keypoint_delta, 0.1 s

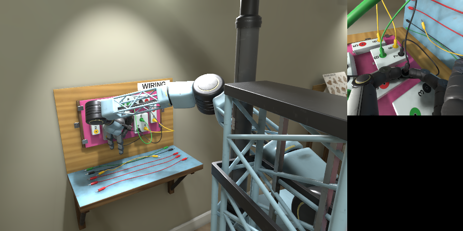R -240 407 1133, 29 53 80, -42 82 -39, 16, tips 0 -20 158, 30 122 159, 0 19 160, -30 122 159. Base. Camera 1342, 0 29 96, 100 1 0

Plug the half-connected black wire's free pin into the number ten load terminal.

R500500500502497501498504498t500499500i500504497m500500500r500503498 B500500500
